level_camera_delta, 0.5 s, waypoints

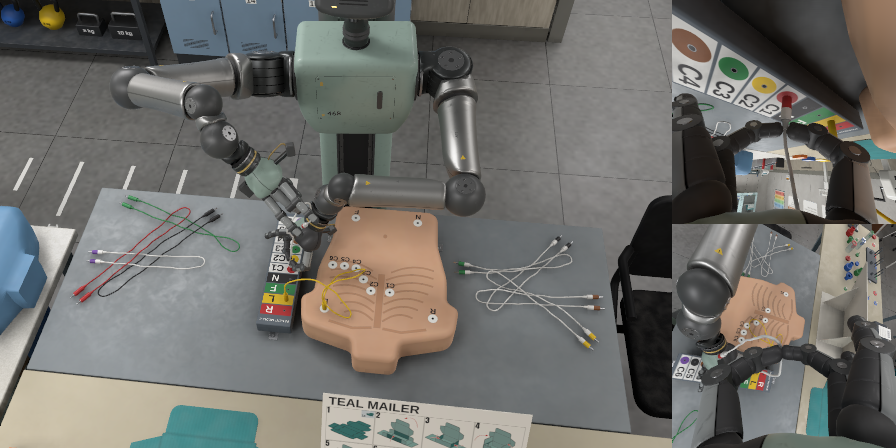R -96 1146 892, 67 72 -18, 14 -37 -92, 0, tips 0 -10 130, 23 77 145, 0 4 132, -23 78 145. L -153 1497 976, -49 84 -25, 47 2 -88, 3, tips 0 12 128, 23 -96 135, 0 -9 130, -23 -95 135. Base. Camera 1571, -2 81 59, 100 2 0

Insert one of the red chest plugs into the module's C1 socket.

R500500500t500507495i500499500m500488492r500499500 L506494502500500500514t500508501i500494494m500491501r500492494 B500500500
